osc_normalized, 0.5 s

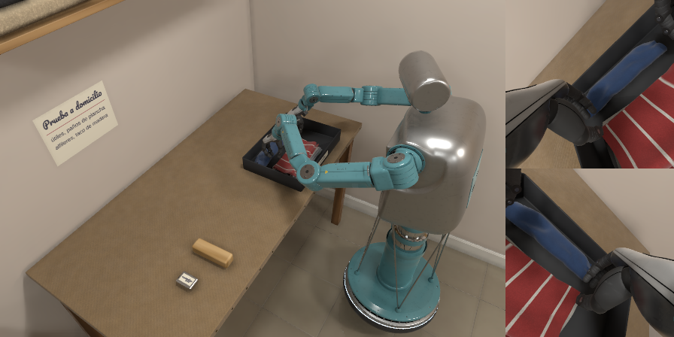R 631 -111 893, -20 0 -98, 98 0 -20, 25, tips 15 27 124, 21 67 125, 4 67 125. L 628 96 892, -19 0 -98, -98 0 19, 26, tips 15 -27 124, 21 -67 126, 4 -68 126. Base. Camera -50 1203 2006, 43 -59 -68, -84 -55 -6

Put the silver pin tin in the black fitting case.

[-0.049, -0.001, 0.257, 0.003, -0.205, 0.000, 0.42, 0.000, -0.012, 0.000, 0.000, 0.006, 0.000, 0.000, 0.010, 0.000, -0.040, 0.003, 0.261, 0.005, -0.208, -0.002, 0.43, -0.001, 0.009, 0.006, 0.000, -0.006, 0.000, 0.000, -0.006, 0.000, 0.000, 0.000, 0.000]
